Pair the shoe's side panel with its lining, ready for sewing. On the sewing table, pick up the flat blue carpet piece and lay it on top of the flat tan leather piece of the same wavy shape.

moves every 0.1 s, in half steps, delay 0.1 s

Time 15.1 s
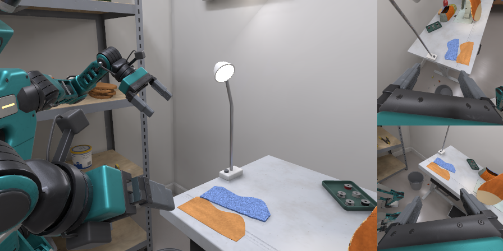C517 R479559336538559571590457487094e410574268 L476547460574565482452532418094e386545513

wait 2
Le508516497
Le515526496
Le515526496
Le517526494
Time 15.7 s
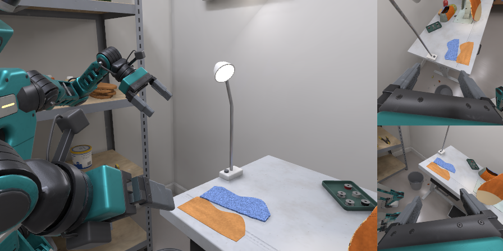C517 R479559336538559571590457487094e410574268 L476547460574565482452533418094e387548512

Le517526494
Le519526492
Le519528490
Le519530490
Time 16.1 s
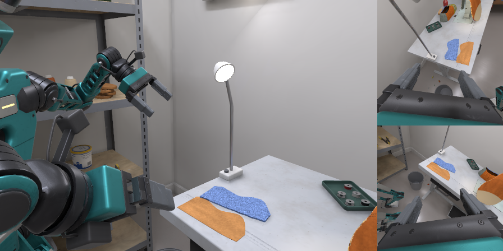C517 R479559336538559571590457487094e410574268 L476547460574565482452533418094e391554511

Le524532489
Le526534485
Le528534483
L504504497e528532483
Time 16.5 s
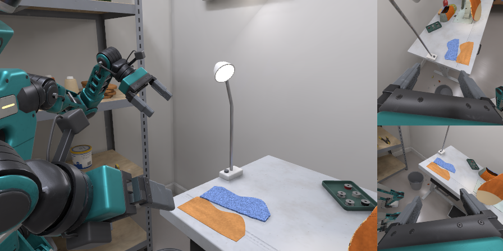C517 R479559336538559571590457487094e410574268 L476547460574565482452532418094e396561508

L516516488498502502500e517516490
L531528480494502503500
L546544468492502503500
L560556459491502505500
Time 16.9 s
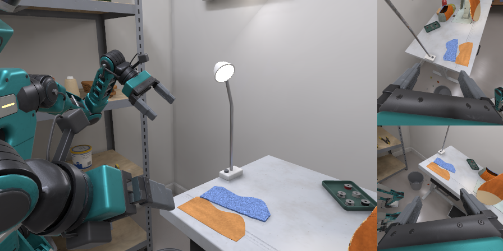C517 R479558336538559571590457487094e410574268 L480551457573565480451530418094e400564506

L564560456489504505500
L566562454487504504500e539496495
L566562454487502504500e551526478
L568562454487502504500
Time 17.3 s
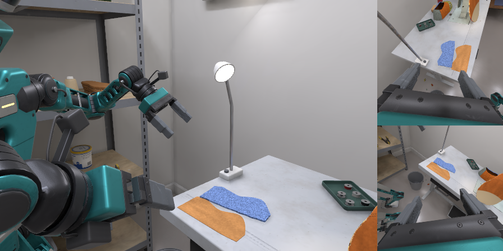C517 R479558336538559571589457487094e410574268 L493564448570566474448522417094e406560507

L566562454488504502500
L567562452488504502500
L567562452489504505500
L566562454489504505500
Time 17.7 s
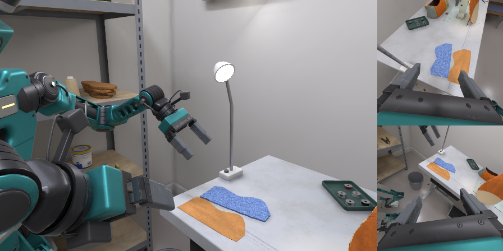C517 R479558336538559571590457487094e410574268 L508578438567566466446513417094e418571498

L566562454487504504500
L566562456487502504500
L562562459492502503500
L553558464494502501500
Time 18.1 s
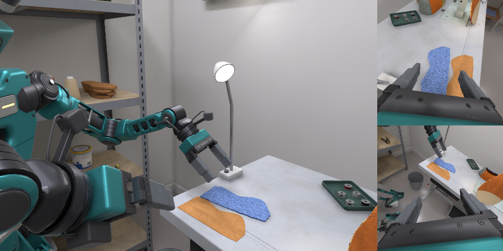C517 R479558336538559571590457487094e410574268 L521590429563566460443505418094e428579486

L540546473496500501500
L526532483
L513516494498500500500
hold
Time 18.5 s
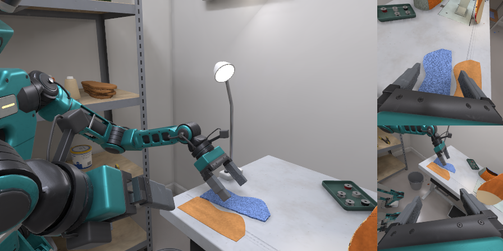C517 R479559336538559571590457487094e410574268 L532602422562565456442501419094e433582477

hold
L500502500
L502514500498498502500
L504526501
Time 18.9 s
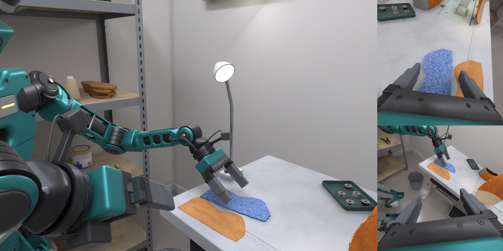C517 R479559336538558571590457487094e410574268 L532603422562565456442500419094e433583477

L504530501498500502500
L502524500
L500514500
L500506500
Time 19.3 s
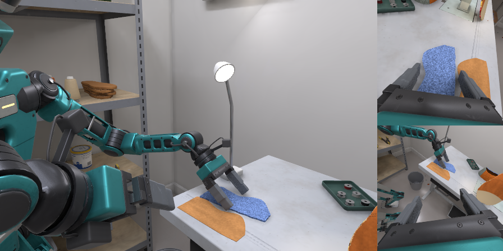C517 R479559336538559572590457487094e410574268 L533608422561565455442498418094e433584476

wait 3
L500504498500500502460
L500504498500500502460
L500504498498500502460
hold
hold
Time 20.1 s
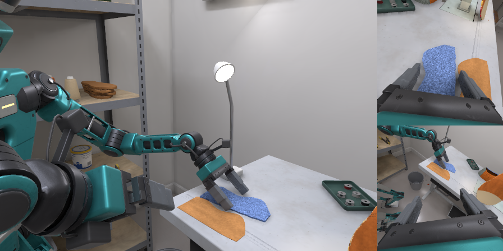C517 R479558336538558572590457487094e410574268 L533608422562565456442499418094e432584476

hold
L498504498500500502460
L497504496
hold
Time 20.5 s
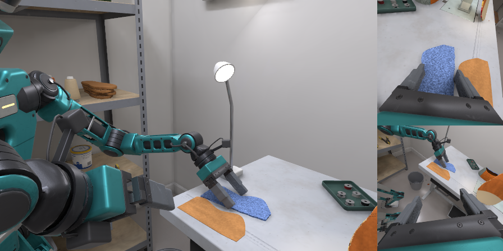C517 R479559336538559571590457487094e410574268 L533608422562565456443499418071e432584476

hold
hold
L498502498500502502497
hold
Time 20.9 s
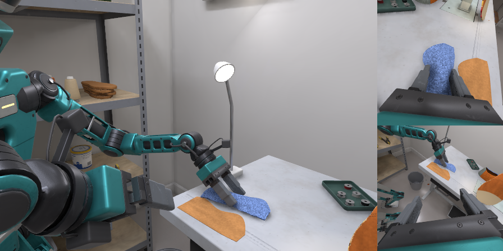C517 R479558336538558571590457487094e410574268 L533608422562565456443499418049e432584476

L500502498498500500500
hold
hold
L495480495
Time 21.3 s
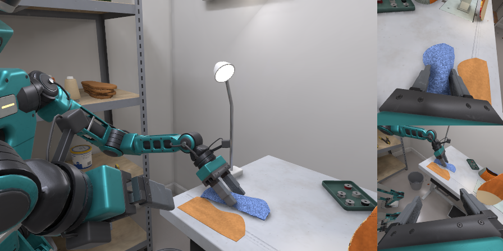C517 R479558336538558571590457487094e410574268 L533608422562565455442498418047e432584476

L487458488
L476444479502504500500
L462452467502508500500
L444476450502514498500
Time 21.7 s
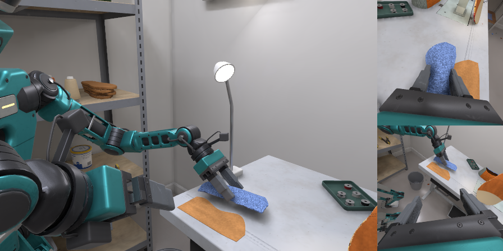C517 R479559336538559572590457487094e410574268 L530601419561565455441498419047e433583477

L433498441502520498500e480516499
L442506448500518498500
L460506463500512500500
L480504481
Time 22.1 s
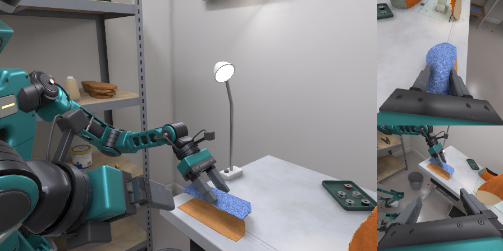C517 R479558336538558572590457487094e410574268 L517598408556565449432500426047e429585477

hold
L500500500
hold
L500502500
L500512500
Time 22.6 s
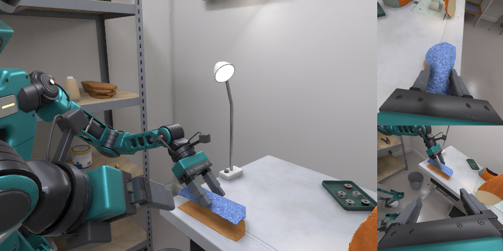C517 R479558336538558572590457487094e410574268 L515599406555565447431500428047e429586477

L500524500
L500526500
L500522500500500500513
L500516500
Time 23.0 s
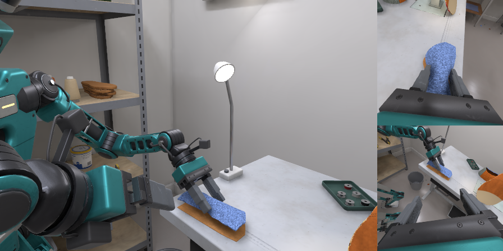C517 R479559336538559571590457487094e410574268 L515603406555565447431500428047e428587477

L500510500500500500525
L500508500
L500508500500500500521
L500508500
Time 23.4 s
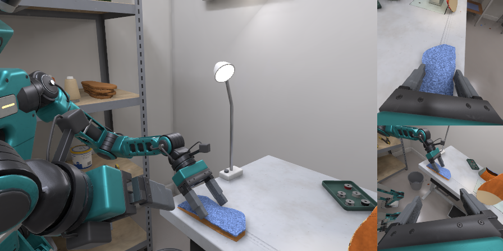C517 R479559336538559571590457487094e410574268 L515606406555565447431500428076e427587477

L500506500500500500510
hold
hold
hold
L498480500500500500503
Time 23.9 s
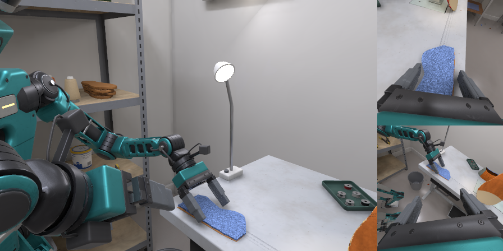C517 R479559336538559571590457487094e410574268 L515607406555565447431500428090e427588476

L496456501500500500504
L485436510
L470426516
L461426521
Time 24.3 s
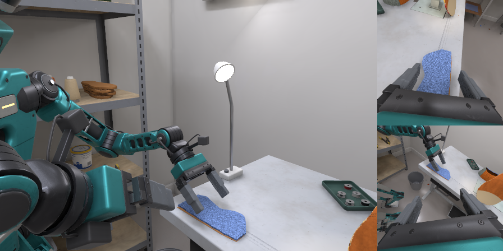C517 R479559336538558572590457487094e410574268 L513598406555565447431500428094e428585478

L461432521
L469448518
L478466511
L489484505
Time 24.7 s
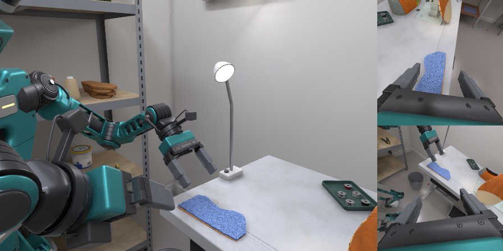C517 R479558336538558572590457487094e410574268 L505584411555565448431500428094e427580485

L498494502
hold
hold
hold
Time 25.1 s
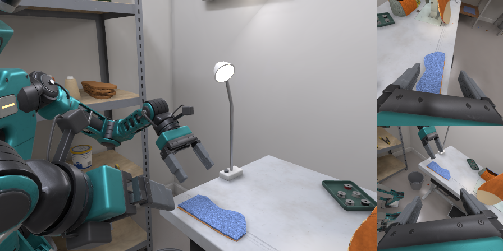C517 R479559336538558572590457487094e410574268 L504582411555565447431500428094e427579486

hold
hold
hold
hold
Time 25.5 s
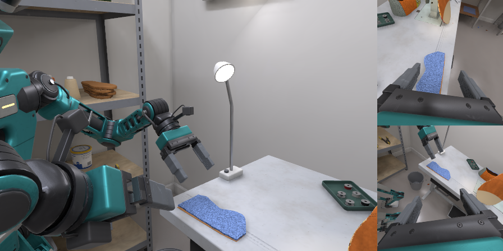C517 R479559336538558572590457487094e410574268 L504582412555565447431500428094e427579486

hold
hold
hold
hold
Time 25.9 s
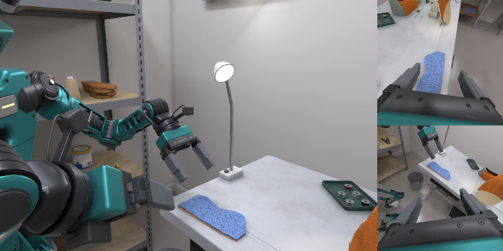C517 R479559336538558572590457487094e410574268 L504582412555565447431500428094e427579486

done
